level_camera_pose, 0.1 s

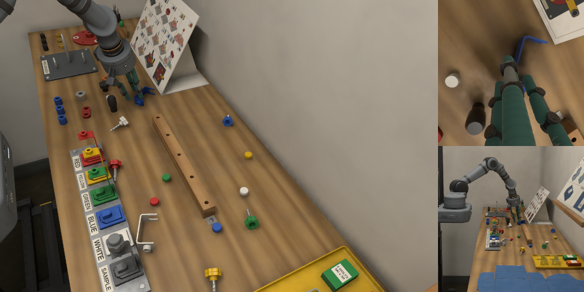R -266 634 921, 11 95 29, 77 -27 58, 35. Base. Camera 672, 3 69 73, 100 -4 0
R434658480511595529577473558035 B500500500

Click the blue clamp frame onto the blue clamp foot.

R434662482511595529577473558020
